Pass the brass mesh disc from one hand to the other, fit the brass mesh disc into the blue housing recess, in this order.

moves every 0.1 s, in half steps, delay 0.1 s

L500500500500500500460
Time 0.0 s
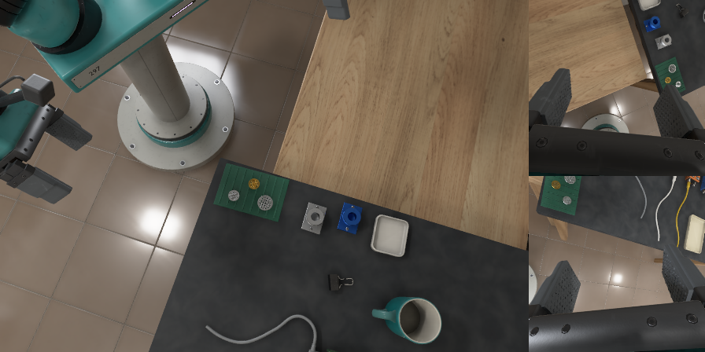C575 R432629288559573465506453412094 L537629357533580450426489434094

L493506492502500501460
L484518480504502502460
L473532465505504503464
L463542455508504506500
L454550446510502507500
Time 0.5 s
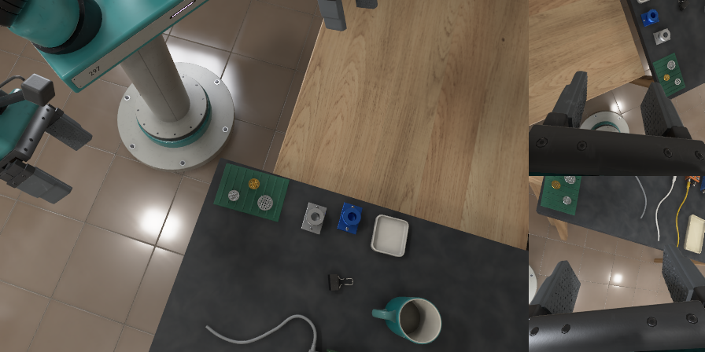C575 R432629288559573465506453412094 L531635350529583453425489435053

L451556440510502507500
L450558437510500507500
L449560439510496507500
L449562439511494506500
L452562438511492506500
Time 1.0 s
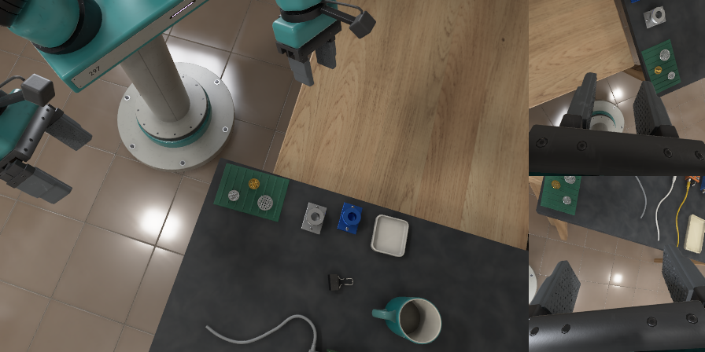C575 R432629288559573465506453412094 L519650335525589461426491433044

L452562441509488505500
L454562442509484505500
L454562442509482505500
L455566440507478504500
L458568443506474501500
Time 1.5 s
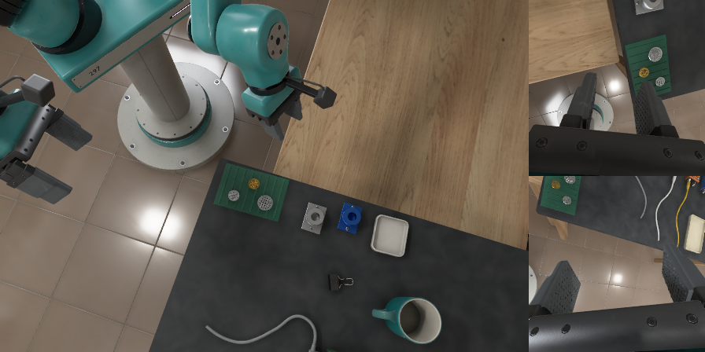C575 R432629288559573465506453412094 L506667318525593472437494423044

L461570445505472498500
L464568449504470497500
L470570454502468496500
L477564463502470496500
L487558473502472496500
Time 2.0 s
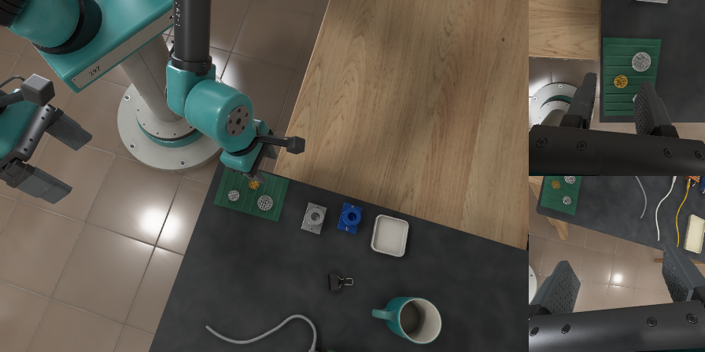C575 R432629288559573465506453412094 L497686304533593485462499408044

L493546483499480497500
L498534492501490498500
L502520496
L503508499
hold
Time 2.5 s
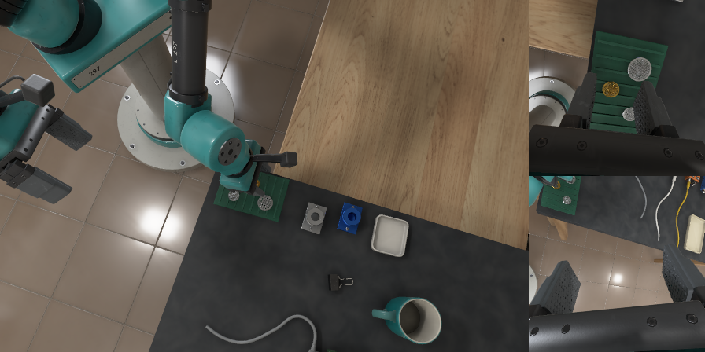C575 R432629288559573465506453412094 L496696301536593490474500404044

hold
L500502500500500500491
L500512500
L501524503
L501532503499502502500
L501534503
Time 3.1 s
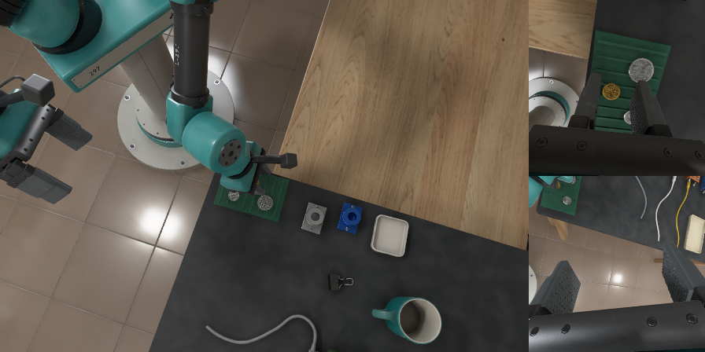C575 R432629288559573465506453412094 L496699301536593490473500404035

L499530502
L500524500
L500516500
L500510500
hold
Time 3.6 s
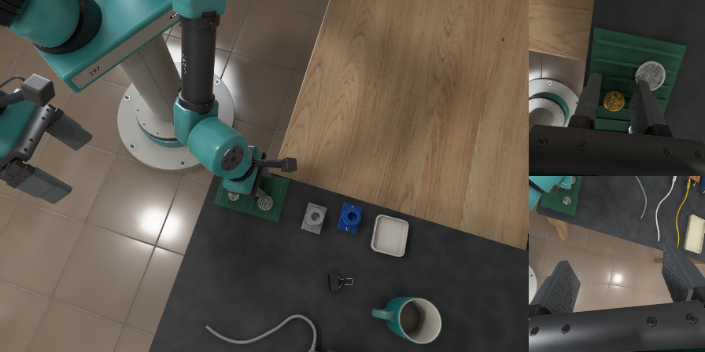C575 R432629288559573465506453412094 L496706301536593490473500404035

hold
L500500500500500500487
hold
hold
hold
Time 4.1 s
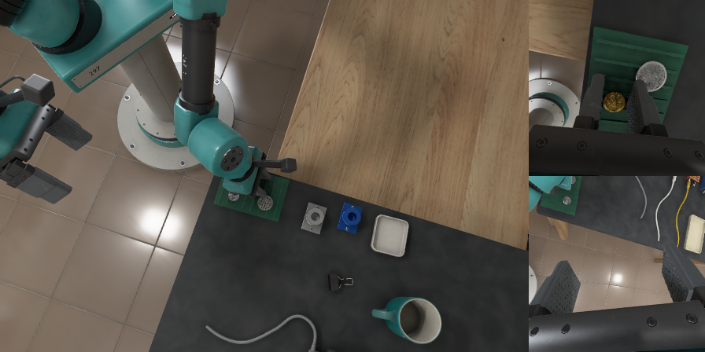C575 R432629288559573465506453412094 L496706301536593490473500404025

hold
hold
R512506490504502500460 L501484498496500500500
R522512480509506500460 L499466497492498502500
R530516473515510501460 L499460497485494510500
R537516470520512501460 L496464495480492516500
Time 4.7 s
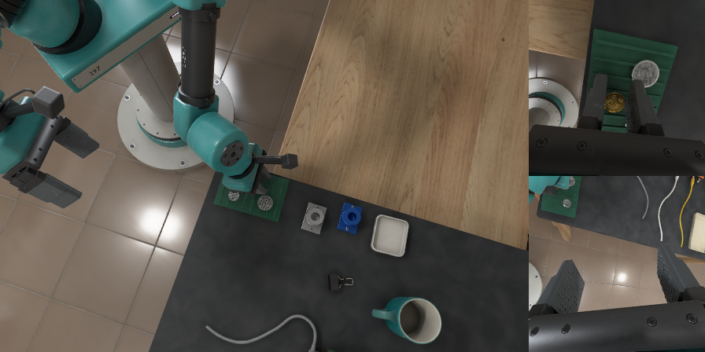C575 R436631284557575468502459409075 L495701301533593484475493404024

R540518472522514501500 L498466495476490519500
R536518474524514497500 L497466494474488523500
R532516478524514497500 L496468495476488524500
R530514482525514495500 L495470493476490524500
R531512485525512495500 L497472494475488525500
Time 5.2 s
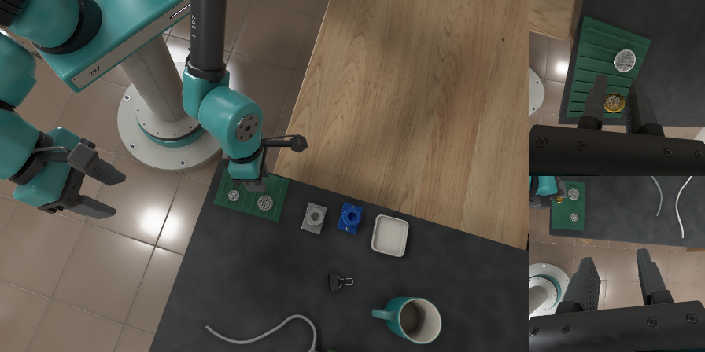C575 R446636278555581479489482402044 L494692299516592465489467406024

R530512486525510495500 L497474494477488526500
R528510490526510494500 L497474494479490527500
R525510491527510492500 L494474494479490527500
R524510493527508492500 L497474494479488527500
R524510493525508491500 L497474494479488527500
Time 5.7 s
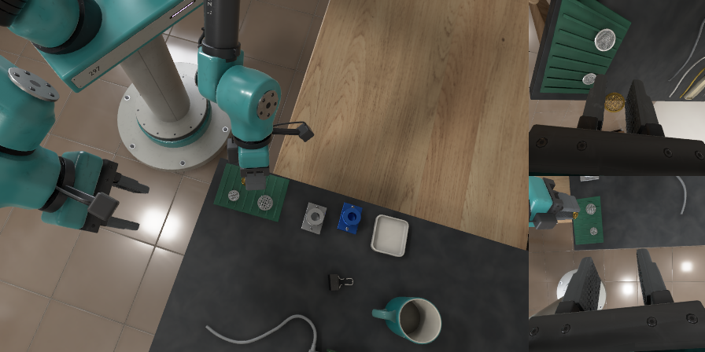C575 R453638275559581492480505402044 L493685298500586449508449414024

R525508495526508489500 L496476495480490528500
R525506495526506489500 L495476493480490530500
R522506496526504489500 L497476494481492531500
R522506496525504486500 L497476494481492531500
R524508497525504486500 L494476494483492532500
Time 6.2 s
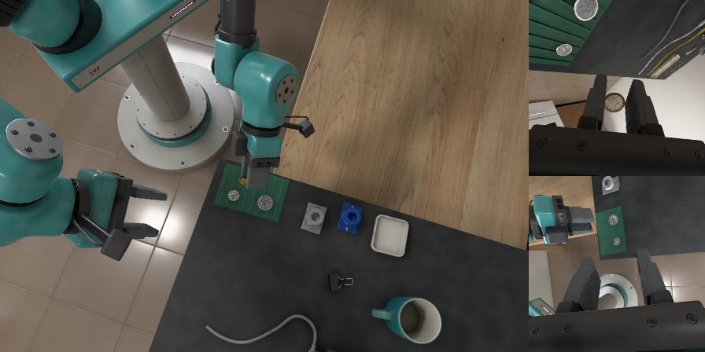C575 R461641274567573510477534409044 L492677295482571432534439428024

R523506499525504486500 L495476493483492532500
R522504501525504486500 L497476494483494532500
R521504500526502485500 L495474493483494532500
R521506502525500484500 L498474492483494532500
R521504502525502484500 L498472492483496532500
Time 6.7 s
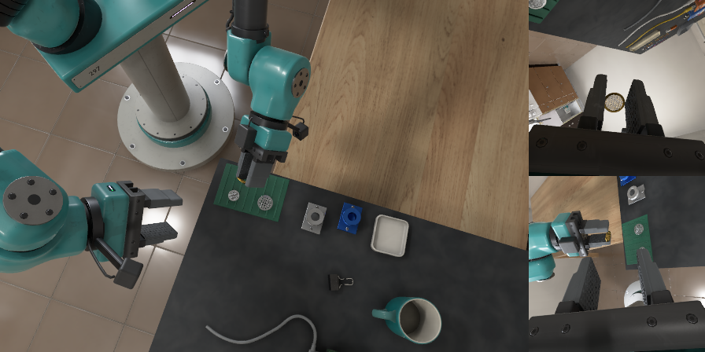C575 R467642274577559524481558421044 L491670293469552420557443441024

R523504503525502484500 L497472494485498533500
R523504503523500483500 L495472493485498533500
R523506503523500483500 L496472491485498533500
R522504505523500483500 L496470491485500533500
R525504509526500482500 L496468491485502533500
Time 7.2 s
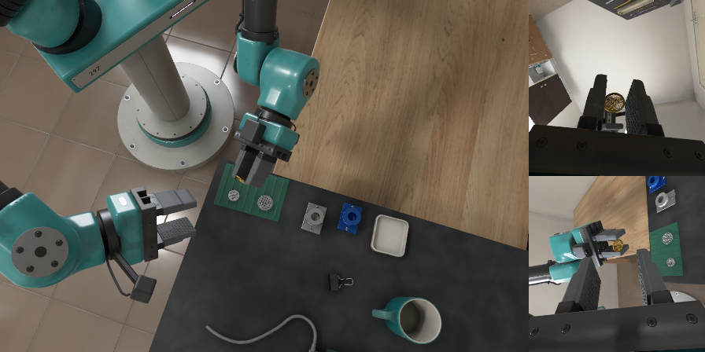C575 R472643275584542534489574434044 L490663291459531414573454449024

R525502509524500481500 L496466491483502532500
R525504509523498483500 L497470489485504528500
R527504512523498483500 L497472489488504523500
R528506515519498485500 L498478492491502518500
R527506517513496489500 L497482496492502511500
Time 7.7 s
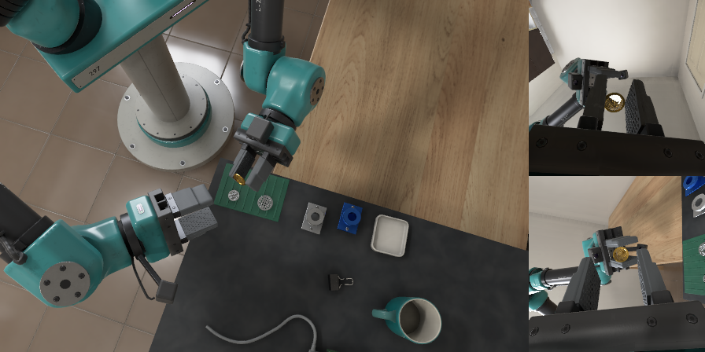C575 R480644278589520542503588452044 L488655289452508413582468452024

R525508518508496493500
R520506518504496497500
R510504510 L500500500
hold
hold
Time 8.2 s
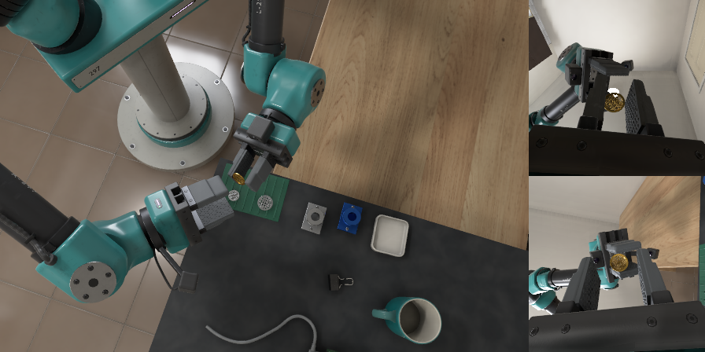C575 R485646282588514545508590457044 L488653288451504413582470452024

hold
R509500505500502500489
R517500507
R522502510498504499500
R523502512499506497500
R520502513
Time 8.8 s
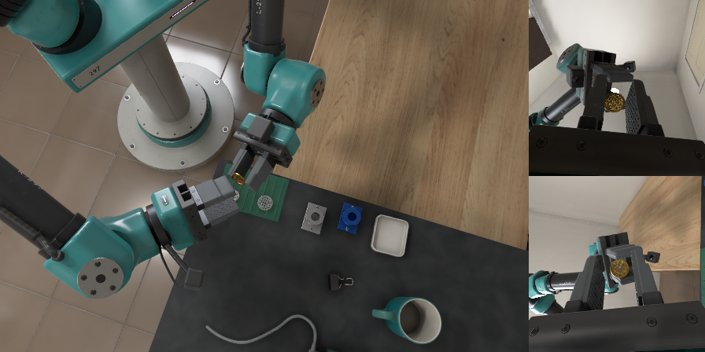C575 R488646283589514543507590456033 L488653288451504413582470452024

R515504510500502500500
R510504507
R503502506
R501502503
hold
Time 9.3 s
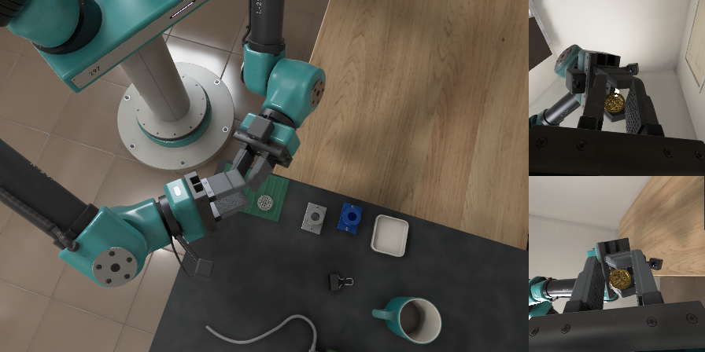C575 R491647286590513542507590456033 L488653288451504413582470452024

hold
R500500500500500500489
hold
hold
hold
hold
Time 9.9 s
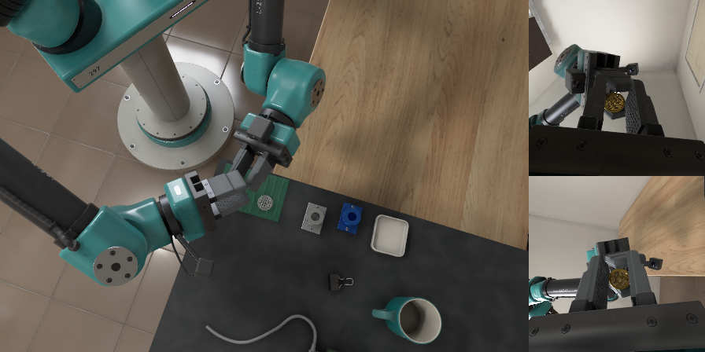C575 R491647286590513542507590456024 L488653288451504413582469452024

hold
L500500500500500500509
hold
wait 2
R498500495497500501500 L506502506500500500517
R497500485494502503500 L516506520
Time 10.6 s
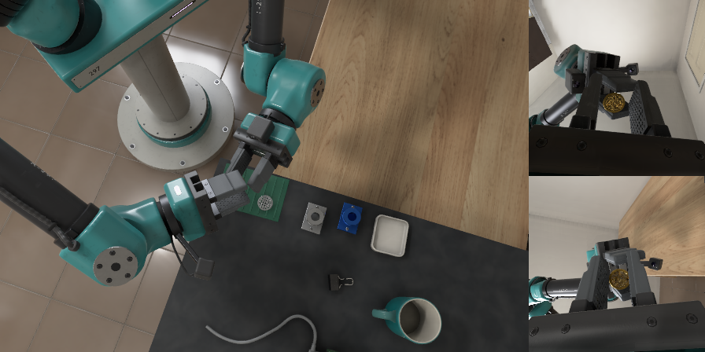C575 R491647286590513542507590456024 L488653288451504413582469452033

R503504481487502507500 L532508538
R513512484480500512500 L546506550
R524520490474496518500 L558502558
R531526494473496522500 L564494563
R539530496471496521500 L570486564
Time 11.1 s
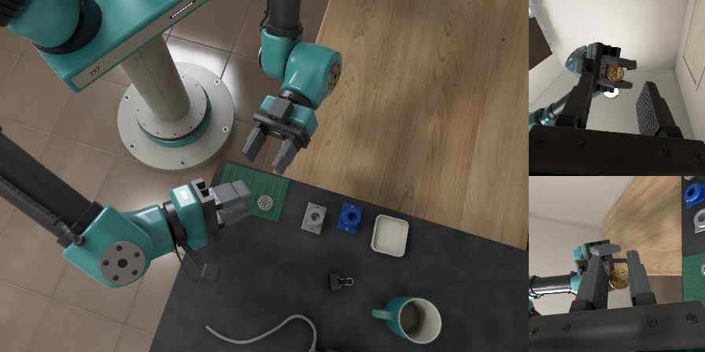C575 R495650282587530539498581441024 L500654301451503413583469452050

R542532498470496518500 L571482563
R546534499468496517500 L571478563
R546536499467496519500 L569474562
R549536501468494517500 L566474555
R551540502469494515500 L557476546
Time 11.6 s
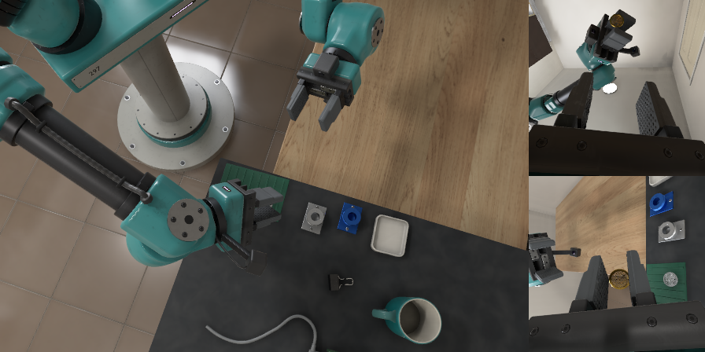C575 R505658281579552531490562422024 L517649317451503413582470452050

R553542503467494514500 L544480537
R554544504467494514500 L530486525
R557548503467494512500 L518492514
R559552504465494511500
R562556503466492509500 L502500501
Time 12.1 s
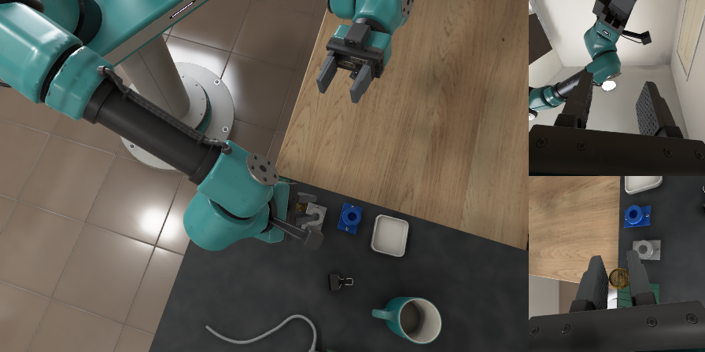C575 R520670282570570517489534406024 L528645326451503413582470452050

R563558504466490509500
R559562504469492506500
R550560504473492504500
R539552503480494503500
R525538500
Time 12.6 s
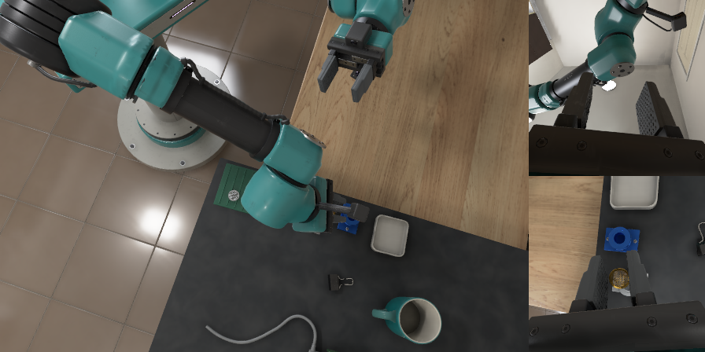C575 R536686283564577501496504400024 L528645326451503413582470452050

R512526499
R504512500
hold
hold
R509502500
